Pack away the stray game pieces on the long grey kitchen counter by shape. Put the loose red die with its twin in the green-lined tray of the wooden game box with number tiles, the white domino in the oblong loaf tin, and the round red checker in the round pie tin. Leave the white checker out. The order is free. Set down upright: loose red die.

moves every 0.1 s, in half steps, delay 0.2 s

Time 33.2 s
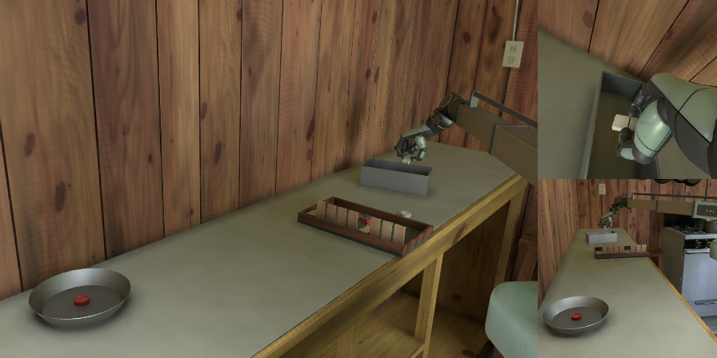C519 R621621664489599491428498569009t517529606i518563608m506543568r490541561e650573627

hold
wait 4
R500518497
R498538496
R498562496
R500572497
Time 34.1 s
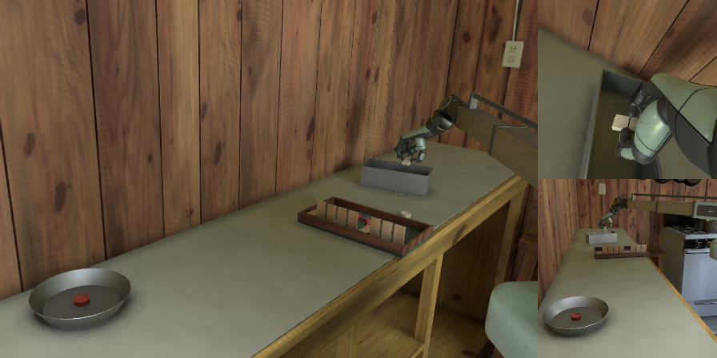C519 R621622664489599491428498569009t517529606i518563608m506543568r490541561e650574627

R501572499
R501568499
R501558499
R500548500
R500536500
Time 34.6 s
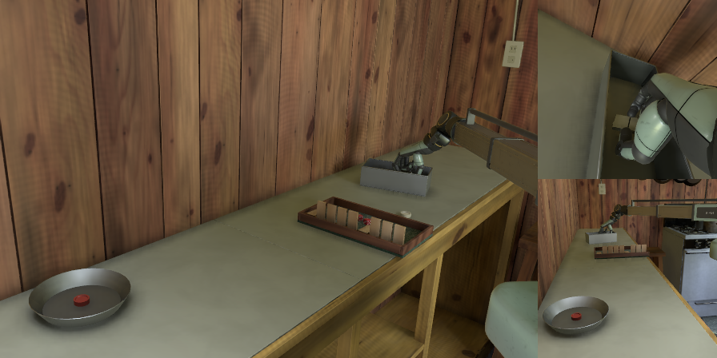C519 R621636664489599491428498569009t517529606i518563608m506543568r490541561e650586626

R500524500
R500514500
hold
R500502500
hold
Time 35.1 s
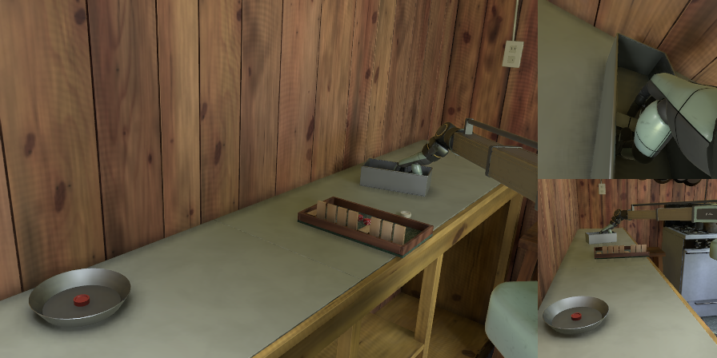C519 R621644664489599491428498569009t517529606i518563608m506543568r490541561e650593626

hold
R501496501i500498499
R501494501t499500500i500499500
Rt500499500i500501500
hold
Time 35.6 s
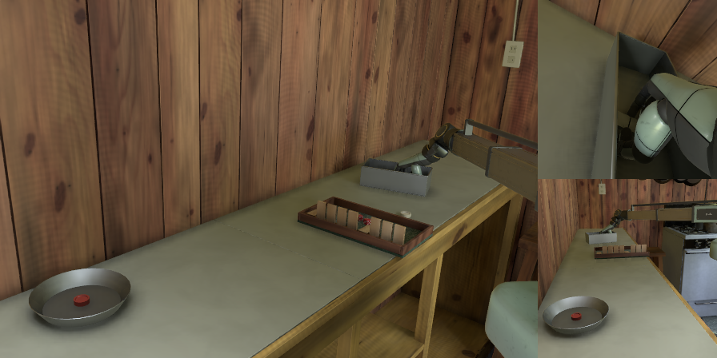C519 R621645664489599491428498569009t517529606i518563608m506543568r490541561e650594627

Rt500498500i500501500
R501496499t500498500i500502500
R501482499t499494500i499506500
R501462499t499492501i499509499m500500503r500499503
R503432497497500503500t499495500i499507499m500500504r500499504
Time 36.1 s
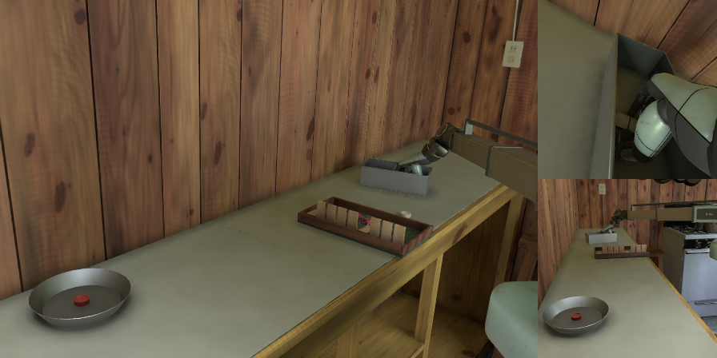C519 R621644664489599491428498569012t517527607i518565608m506543568r490541561e650593627

R504408493495500506500t500498500m500500505
R507388483487500515500r500500502
R508386473479500521500r500500501
R511394464475500526500r500500501
R512412460476500524500
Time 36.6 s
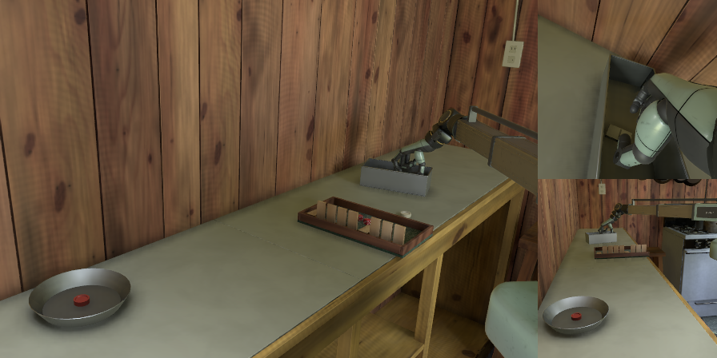C519 R621630662486598489428498570023t516521607i517573607m506543573r490540565e651581627

R510432461480500520500
R508450467485500514500
R504470480
hold
hold
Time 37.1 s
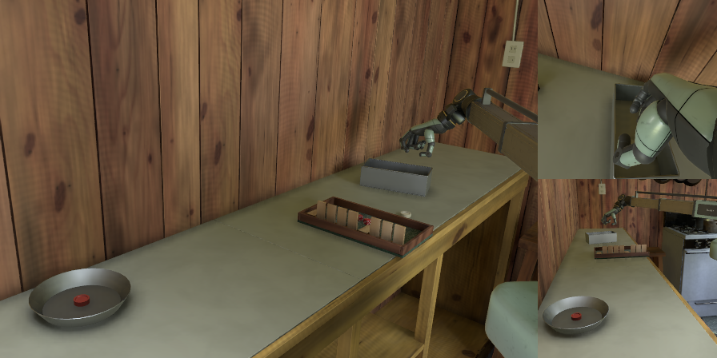C519 R623612654471592474429498570023t516521607i516573607m506543574r490540566e659569626

hold
hold
hold
hold
hold
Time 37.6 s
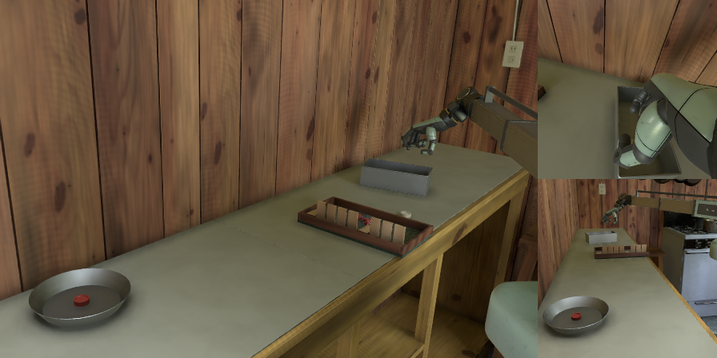C519 R623610653470591472429498570023t516521607i516573607m506543574r490540566e660568625

hold
hold
hold
hold
hold
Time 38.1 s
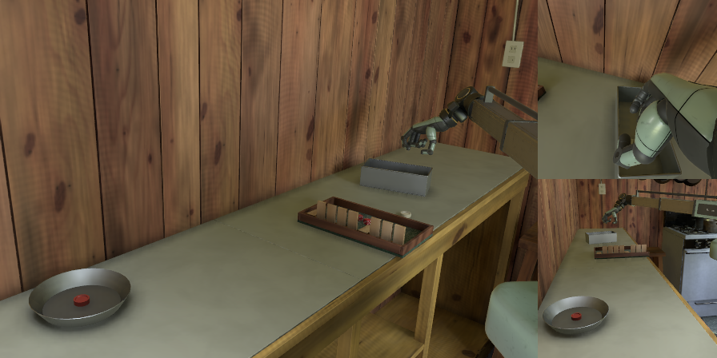C519 R623610653470591472429498570023t516521607i516573607m506543574r490540566e660568625

done
